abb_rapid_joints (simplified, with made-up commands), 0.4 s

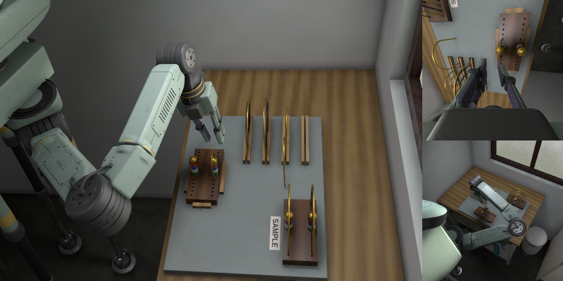R joints 35 101 -68 128 -80 97 -13, 573 196 166, 21 8 -97, -92 -31 -22, 24. Torso joints 557. Base. Camera 1046 -574 1126, -36 57 -74, 90 43 -10
MoveAbsJ [35.3,100.9,-68.0,128.1,-80.3,96.8,-13.5], v10, fine, tool0;
g_MoveTo 24.1;
Set_torso [556.7];
Set_base [0.0,0.0,0.0];

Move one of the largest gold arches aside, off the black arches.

MoveAbsJ [19.9,106.6,-70.3,113.1,-80.2,97.7,-13.2], v300, fine, tool0;
g_MoveTo 24.0;
Set_torso [554.9];
